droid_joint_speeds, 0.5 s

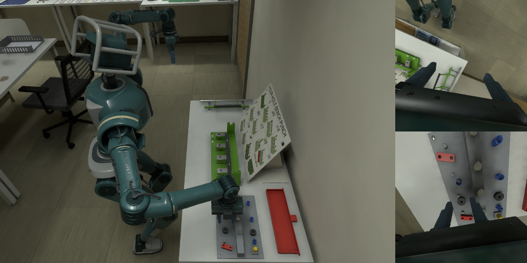R joints 94 86 -103 98 -91 81 -66, 386 -494 67, 0 0 -100, 98 -21 0, 40. L joints 4 124 27 115 134 -99 36, 304 321 356, 0 0 -100, 0 100 0, 110. Torso joints 329. Base. Camera 217 -1004 1007, 11 73 -67, 98 -19 -4

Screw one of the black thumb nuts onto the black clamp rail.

[-0.03, 0.03, -0.01, -0.06, 0.00, -0.04, -0.09, 0.64, 0.00, 0.00, 0.00, 0.00, 0.00, 0.00, 0.00, 0.00, 0.000, 0.000, 0.000, 0.000]
